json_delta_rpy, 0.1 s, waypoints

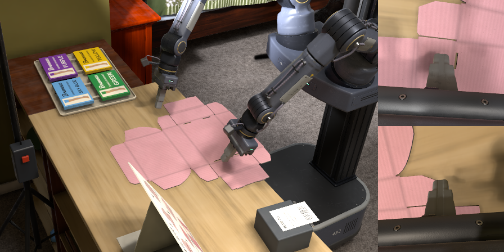R 638 -171 759, 35 18 -92, -13 -96 -24, 0. L 585 184 764, 31 -25 -92, -2 -97 26, 0. Base. Camera 1367 1222 1870, -42 -68 -61, -87 50 4

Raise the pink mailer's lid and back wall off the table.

{"right": {"position": {"x": 21.4, "y": 2.1, "z": -7.7}, "rotation": {"roll": 17.1, "pitch": 0.6, "yaw": -6.4}}, "left": {"position": {"x": -68.7, "y": -62.3, "z": 4.7}, "rotation": {"roll": -13.5, "pitch": -6.6, "yaw": 5.2}}, "base": {"forward": 0.0, "left": 0.1, "turn_left": 0.0}}
